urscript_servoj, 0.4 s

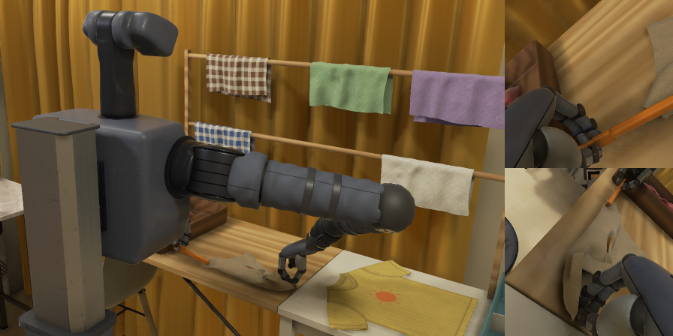R joints 71 72 -101 108 113 -43 -69, 401 -264 20, 0 0 -100, 8 100 0, 0, tips 16 44 122, 23 57 125, 6 53 124, -10 43 56, -22 42 51. L joints 63 43 -101 131 18 -81 92, 403 103 34, 0 0 -100, -99 11 0, 1, tips 15 -40 124, 23 -56 125, 6 -55 125, -10 -43 56, -22 -42 51. Torso joints 702. Base. Camera -715 -689 680, 86 43 -28, 46 -89 4
servoj([1.2311, 1.2507, -1.7714, 1.8765, 1.9651, -0.7437, -1.2091]) # right
rq_move(255) # right
set_thumb([0.016, 0.044, 0.122]) # right
set_index([0.023, 0.057, 0.125]) # right
set_middle([0.006, 0.053, 0.124]) # right
set_ring([-0.010, 0.043, 0.056]) # right
set_little([-0.022, 0.042, 0.051]) # right
servoj([1.1023, 0.7475, -1.7637, 2.2825, 0.3139, -1.4182, 1.6083]) # left
rq_move(252) # left
set_thumb([0.015, -0.040, 0.124]) # left
set_index([0.023, -0.056, 0.125]) # left
set_middle([0.006, -0.055, 0.125]) # left
set_ring([-0.010, -0.043, 0.056]) # left
set_little([-0.022, -0.042, 0.051]) # left
set_torso([0.702])
set_base([0.000, 0.000, 0.0000])

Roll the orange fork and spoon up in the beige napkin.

set_thumb([0.017, 0.054, 0.118]) # right
set_index([0.022, 0.051, 0.122]) # right
set_middle([0.006, 0.049, 0.122]) # right
set_little([-0.021, 0.041, 0.051]) # right
servoj([1.0730, 0.7342, -1.7693, 2.3045, 0.2835, -1.4703, 1.6462]) # left
rq_move(255) # left
set_thumb([0.016, -0.051, 0.120]) # left
set_index([0.022, -0.049, 0.123]) # left
set_middle([0.006, -0.050, 0.122]) # left
set_ring([-0.010, -0.043, 0.057]) # left
set_base([0.000, 0.000, 0.0003])
